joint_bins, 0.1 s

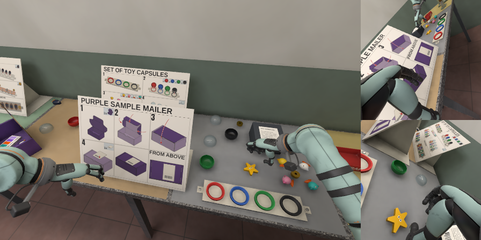R joints 34 34 -15 91 82 -88 2, 535 -200 879, 1 1 -100, 66 75 1, 28, tips 13 11 91, 13 67 92, 5 37 62. L joints -22 80 11 131 99 -52 -3, 323 327 931, 3 -2 -100, -71 71 -4, 66, tips 12 0 104, 18 -78 105, 3 -78 105. Torso joints 273. Base. Camera 127 14 1407, 73 12 -67, 15 -99 -1

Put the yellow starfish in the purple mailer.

125 125 127 124 123 135 122 88 128 128 128 128 128 128 128 128 128 128 128 128 128 128 128 128 208 128 128 128 128 128 128 128 128 128 128 128 128 128
